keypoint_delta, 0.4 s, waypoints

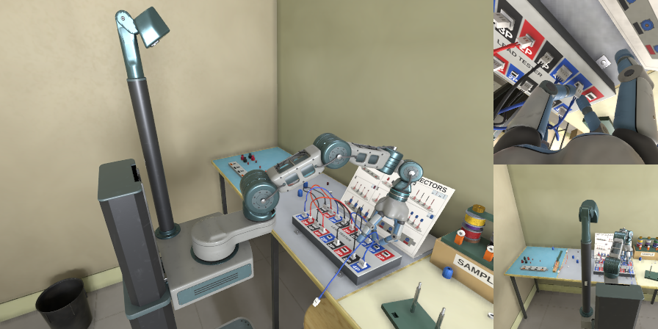R 439 648 768, -31 94 -14, 41 0 -91, 8, tips 0 -13 157, 97 0 156, 0 14 157, -97 0 156. Base. Camera 731, -2 40 92, 100 5 0

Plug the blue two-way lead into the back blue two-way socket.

R499501501501500491494500506t500506497i500500500m500491496r500500500 B500500500
